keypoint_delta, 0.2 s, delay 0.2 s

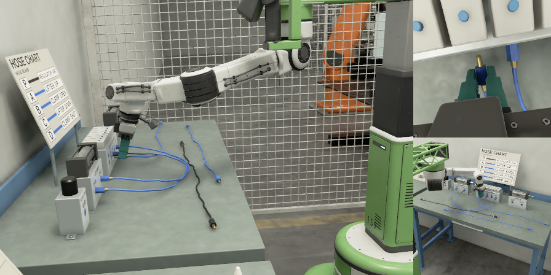R -316 447 1427, -26 97 -1, -7 -1 100, 15. Base. Camera 503, -1 27 96, 100 4 0

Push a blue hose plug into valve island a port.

R484500500498500515500500484 B500500500
